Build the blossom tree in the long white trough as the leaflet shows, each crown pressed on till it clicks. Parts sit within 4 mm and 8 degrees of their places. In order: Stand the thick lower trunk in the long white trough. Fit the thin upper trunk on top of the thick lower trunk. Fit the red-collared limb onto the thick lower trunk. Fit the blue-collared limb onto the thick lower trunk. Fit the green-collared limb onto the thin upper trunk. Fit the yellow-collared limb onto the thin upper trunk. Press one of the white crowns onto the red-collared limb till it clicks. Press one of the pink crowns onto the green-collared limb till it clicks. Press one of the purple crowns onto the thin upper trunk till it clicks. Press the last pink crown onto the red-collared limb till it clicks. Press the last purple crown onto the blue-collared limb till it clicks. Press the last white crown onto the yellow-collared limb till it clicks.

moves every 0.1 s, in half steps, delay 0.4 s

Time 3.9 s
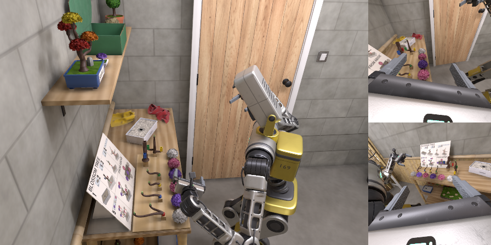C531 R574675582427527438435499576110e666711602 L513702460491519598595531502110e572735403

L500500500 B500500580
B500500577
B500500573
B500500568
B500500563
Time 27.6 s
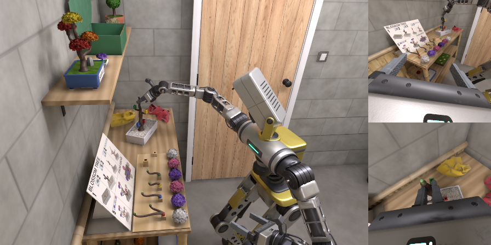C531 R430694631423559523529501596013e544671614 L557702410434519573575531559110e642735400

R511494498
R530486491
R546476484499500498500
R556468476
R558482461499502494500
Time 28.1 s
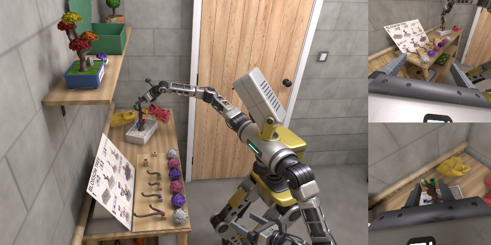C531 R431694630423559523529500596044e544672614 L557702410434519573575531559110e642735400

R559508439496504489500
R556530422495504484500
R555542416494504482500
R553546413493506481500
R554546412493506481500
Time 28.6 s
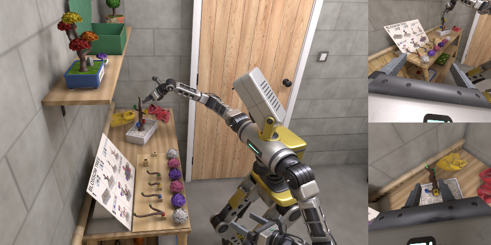C531 R445690621426563523530501595044e550687617 L557702410434519573575531559110e642735400

R554546412495504480500
R554548412492504479500
R553546413493504481500
R552542415493504481500
R543536432494502485500
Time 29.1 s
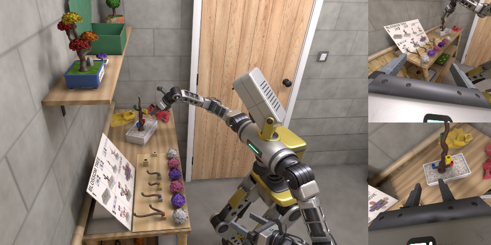C531 R461702596439576523535500594044e551691617 L557702410434519573575531559110e642735400

R530526452496502489500
R517516474
R507506489498500497500
hold
hold
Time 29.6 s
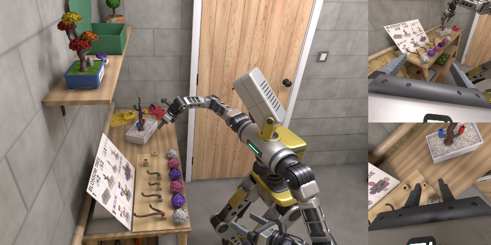C531 R471711580449584521538500592044e549684617 L557702410434519573575531559110e642735400

R498498501
R498494501 L500496500
R500486500e500482500 L500486500e500486500
R500474500e501468502 L500472500e501472502
R500460500e500458500 L500462500e500460500
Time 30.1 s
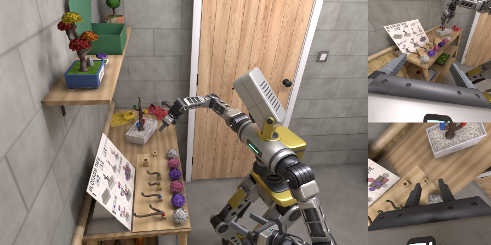C531 R472711578451585520538501592044e548683617 L557702410434519573575531559110e642735400

R500450500e499454498 L500452500e498456497
R500448500e497452499 L500448500e497454495
R500454500e500456500 L500454500e499456498
R500456500e500456500 L500456500e502456499
R500456500e500458500 L500456500e500456500
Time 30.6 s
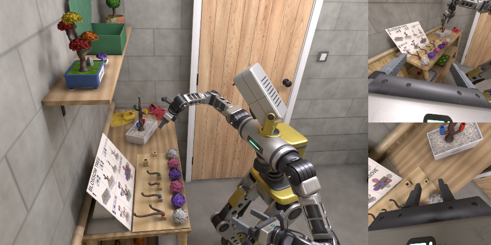C531 R472703578450585520538501592044e548675617 L557694410434519573575531559110e642727399

R500458500e500458500 L500458500e500458500
R500460500e500460500 L500460500e500460500
R500462500e500460500 L500460500e500460500
R500460500e500460500 L500462500e501460502
R500462500e500460500 L500462500e501460502
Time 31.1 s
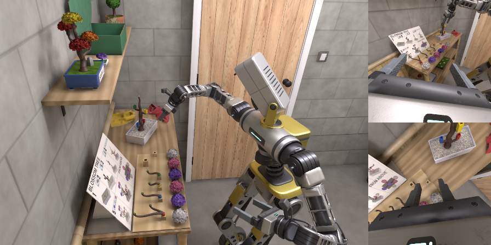C531 R472690578450585520538501592044e548663616 L557681410434519573575531559110e641715399

R500462500e500460500 L500462500e501460502
R500460500e500460500 L500460500e500460500
R500464500e500462500 L500464500e500462504
R500476500e503470501 L500476500e502468508
L500490500
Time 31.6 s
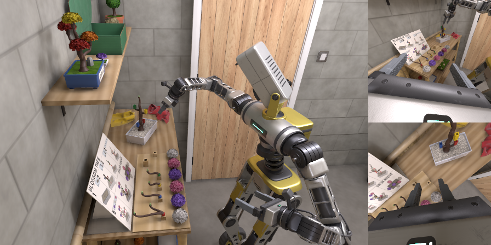C531 R472680578451585520538501592044e548652617 L557670410434519573575531559110e642705399

hold
R500500500
hold
hold
hold
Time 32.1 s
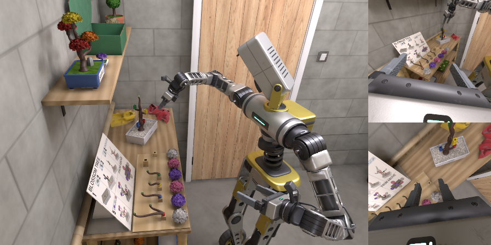C531 R472675578451585520538501592044e549646617 L557665410434519573575531559110e642698400

B500500496
B500500490
B500500483
B500500476
R501500502 L498500501 B500500468
B500500462
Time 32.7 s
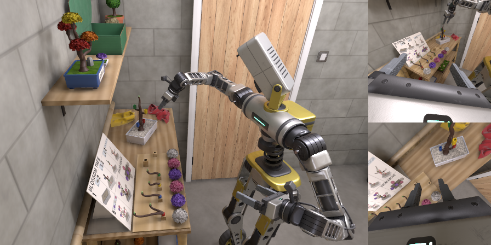C531 R472675579451585520539501592044e550646617 L556665410435519574575531558110e641698400

B500500456
R501500502 B500500449
B500500443
B500500438
B500500434
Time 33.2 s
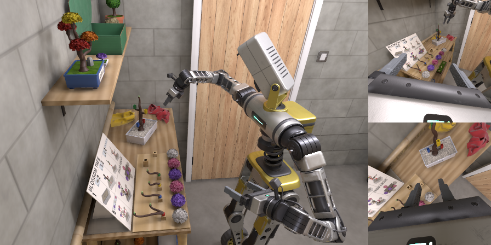C531 R484675596454585526550501586044e565646624 L545665418445519581582531548110e628698397

B500500429
L499500502 B500500425
R502500501 B500500422
B500500420
B500500418
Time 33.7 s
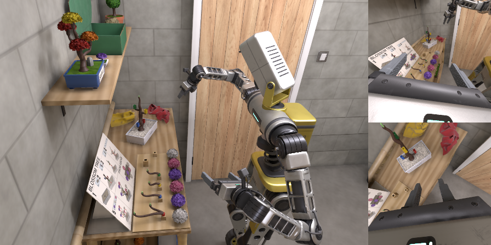C531 R506675621460585535567501574044e595647631 L529665434463519591590531530110e603698395

R500498500 B500500416
B500500415
B500500414
B500500415
B500500416
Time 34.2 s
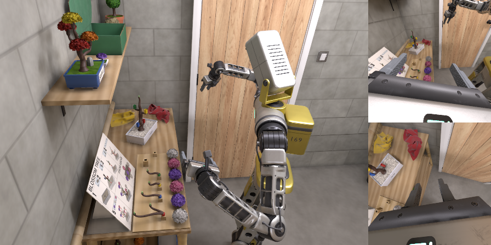C531 R547675646472585545586501551044e635647630 L512665461492519598595531502110e571698403

B500500418
B500500420
B500500422
B500500426
B500500430
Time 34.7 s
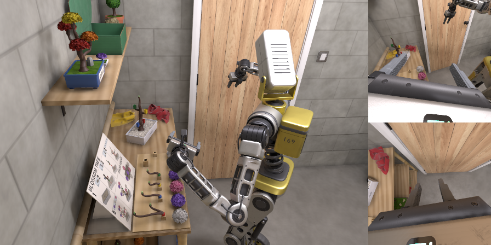C531 R595674659488585552598501522044e674647616 L505665494523519595591531472110e542698420

B500500435
B500500439
R498500500 L500500498 B500500444
B500500450
B500500457
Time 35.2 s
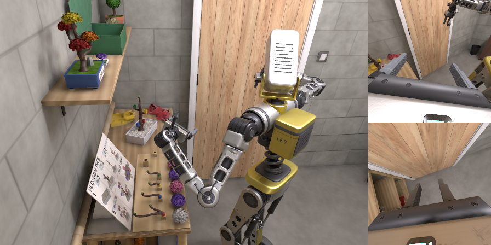C531 R640674657503585553600501494044e702647594 L507665523548519585580531448110e523698441

B500500464
B500500470
R498500501 B500500476
L499500498 B500500484
R498500501 B500500491
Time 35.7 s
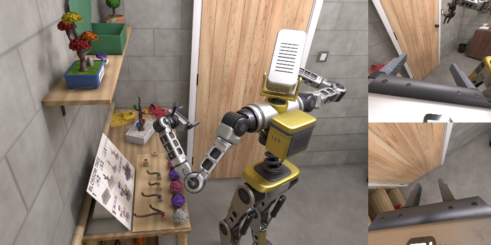C531 R668674649513585552597501475044e717647576 L513665542563519575568531434110e514698457

B503500497
B513500500
B527500501
B542500500
B552500500
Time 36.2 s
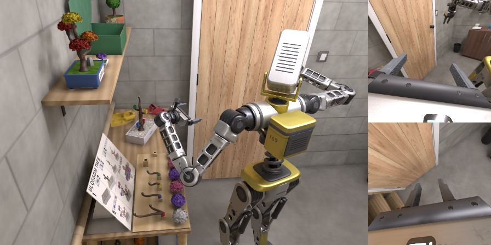C531 R678674645516585551595501468044e721646571 L516665548568519571564531430110e512698463

B558500500
B559500500
B555500500
B547500500
B535500500
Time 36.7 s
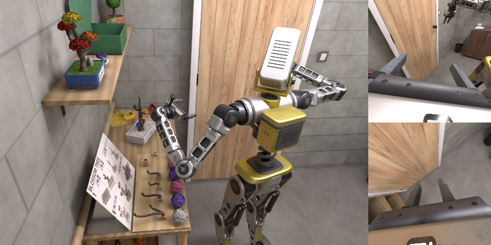C531 R669674662516585551595501469044e712646591 L507665565568519571564531430110e502698483

B521500500
B507500501
B499500504
B498500509
B499500515
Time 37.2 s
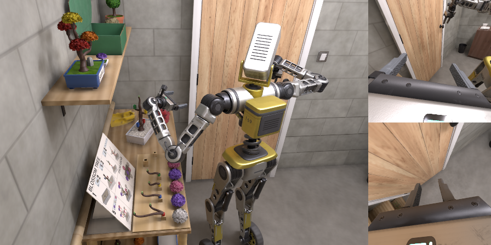C531 R658675686516585551595500469044e702646612 L496665589568519571564531430110e492698503

B500500521
R498500501 L499500498 B501500527
B501500532
B501500537
R498500501 B500500542
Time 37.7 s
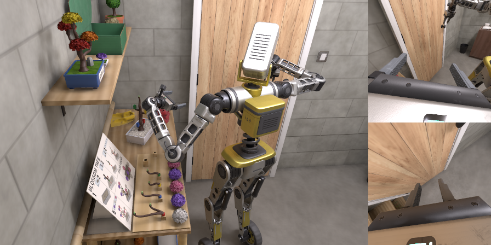C531 R653675688515585551596501472044e699646616 L495665586566519573566531432110e494698499

B500500547
B500500552
B500500556
L500500500 B500500560
B500500564
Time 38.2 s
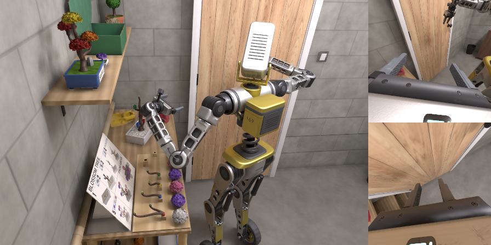C531 R630674696507585553599501487044e687645631 L489665570554519582576531443110e502698485

B500500568
R498500500 B500500572
B500500575
L500500498 B500500578
B500500580
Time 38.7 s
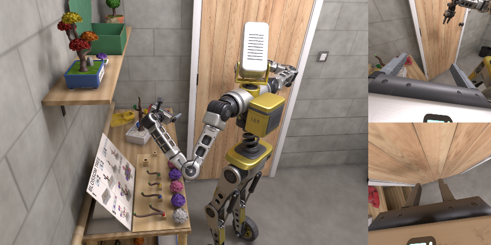C531 R598674700496585553600500507044e664645651 L486665549536519591586531460110e517698466

B500500582
B500500583
B500500585
B500500586
B500500587
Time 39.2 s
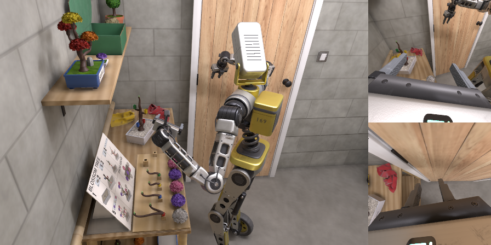C531 R547674694479585549592500538044e629645667 L489665515505519598594531489110e542698448

B500500587
B500500587
B500500587
B500500586
B500500585
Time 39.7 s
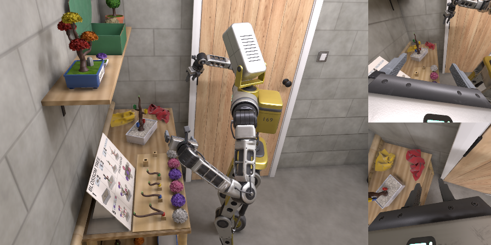C531 R501674672465585540575500566044e587645673 L503665484474519595593531520110e574698437

B500500583
B500500581
B500500578
B500500576
B500500573
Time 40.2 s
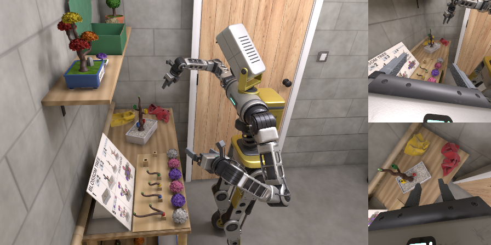C531 R467674641455585528554500584044e546645665 L523665461448519583584531545110e608698437

B500500570
B500500566
L498500501 B500500563
B500500559
B500500554
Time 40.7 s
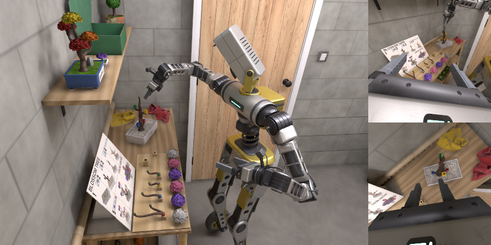C531 R443674598448585513525500597044e513645647 L551665444425519563566531569110e637698446

R501500502 B500500549
B500500545
B500500540
B500500534
B500500529
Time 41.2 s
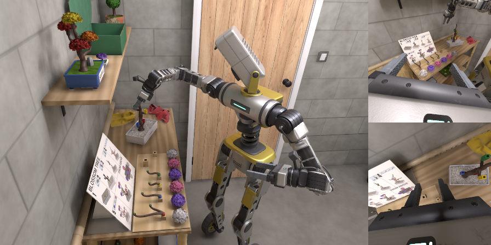C531 R435674568447585503506500600044e493645629 L571665438414519547551531580110e656698458

B500500524
R500500502 L498500500 B500500518
B500500513
R500500502 B500500507
hold
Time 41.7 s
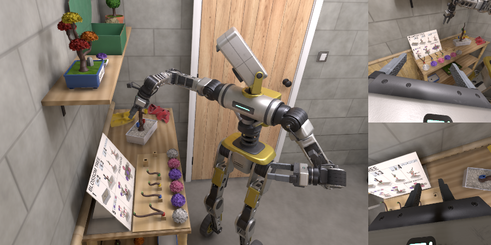C531 R433674547447585495492501600044e483645616 L585665436408519535540531586110e666698467

hold
R504514514498492506500
R509528526498482512500
R513546536497474516500
R517558539495470518500
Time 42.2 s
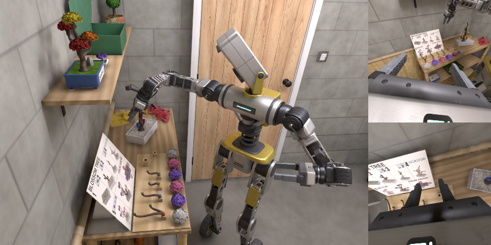C531 R433674543447585494489501599044e481646613 L588665436407519532537531588110e667698468

R525572533495468518500
R529582517497468516500
R533586485498474508500
R536586453502482500500
R533578425504492492500
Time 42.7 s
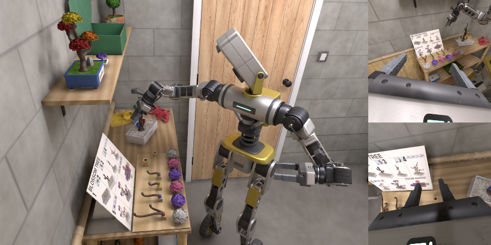C531 R436685550440577479469502595044e501680620 L588665436407519532537531588110e667698468

R529566411505500484500
R525552409509506482500
R521542409511510482490
R521538409509514480500
R525538405509514476500
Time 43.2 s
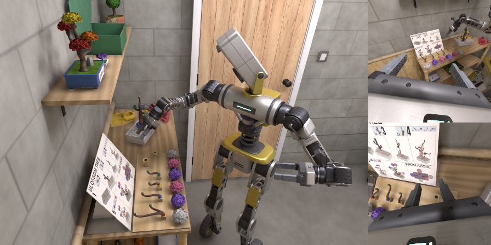C531 R445707540443576469453501588044e505687617 L588665436407519532537531588110e668698468

R530540399509514474500e457524375
R534538397509514472500e458502379
R536538401509516472500e464490383
R538538401509518470500e474484383
R540536402509518468500e482478387
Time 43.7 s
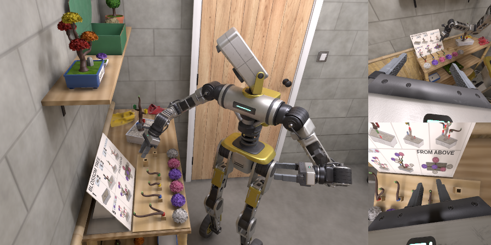C531 R451719515457588483464500593034e488692588 L588665436407519532537531588110e667698468

R543534404507518468500e492478392
R543532410505520468500e510488396
R543532412503520466500
R545532416503520466500
R545530418503520466500
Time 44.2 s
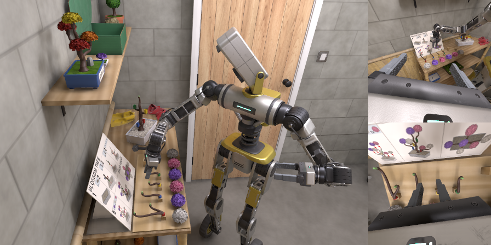C531 R461729489481598497479499598034e482688558 L588665436407519532537531588110e667698468

R545528422501520468500
R543526426499520468500
R536522443499516474500
R525514461499510482500
R511508480498506490500
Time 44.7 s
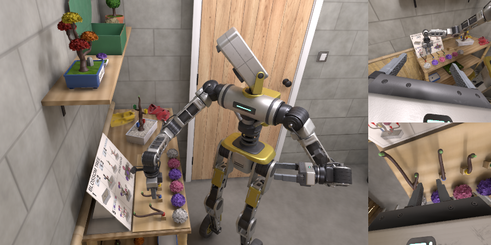C531 R473737466513599501498499600034e490684531 L588665436407519532537531588110e667698468

hold
hold
R500500500
hold
hold
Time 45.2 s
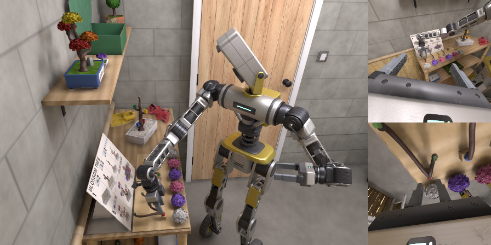C531 R480741454530595498508500600034e496677518 L588665436407519532537531588110e667698468

hold
R502516502
R506530504502500500500
R512536502
R512534500
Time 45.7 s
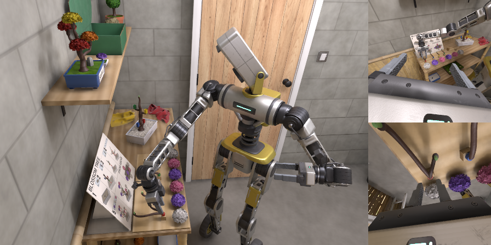C531 R480741454530595498508500600034e496677518 L588665436407519532537531588110e667698468

R508532500
R506524500
R504512500
hold
hold
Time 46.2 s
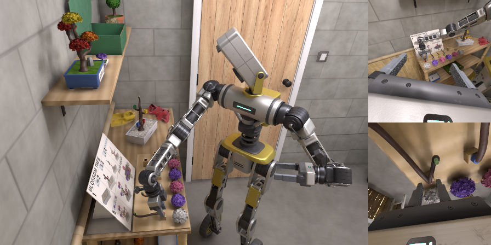C531 R482750455530595499508499600034e500677515 L588665436407519532537531588110e667698468

hold
R500500500500500500466
hold
hold
hold
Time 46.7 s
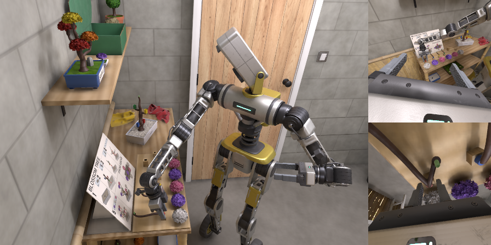C531 R483751454530595499508499600031e500677515 L588665436407519532537531588110e667698468

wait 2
R500480498
R500458500500502500500
R504448512500504500500
R511450526500508500500
R520458543500512500500e479554573
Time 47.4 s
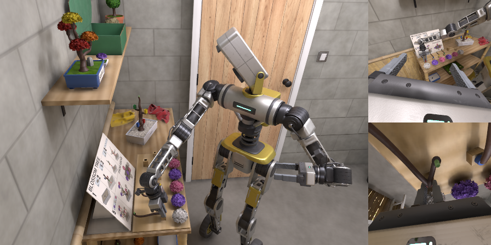C531 R483750454530595499508499600014e500677516 L588665436407519532537531588110e667698468

R526466559500516500500e487560583
R531472571500520500500
R533470581500522500500e488542597
R537466591500526498500e474522609
R538464597500528498500e462500617
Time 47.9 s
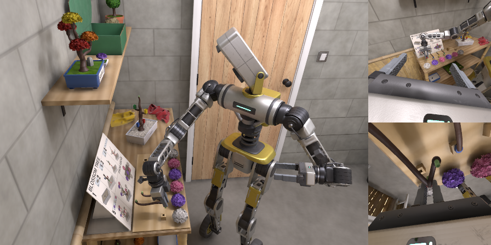C531 R486738463529596496517499598014e493690534 L588665436407519532537531588110e667698468

R538468601502528498500e464490615
R530470601502528498500e480490613
R522472603502530498500
R508476606500532500500
R498482608500534500500
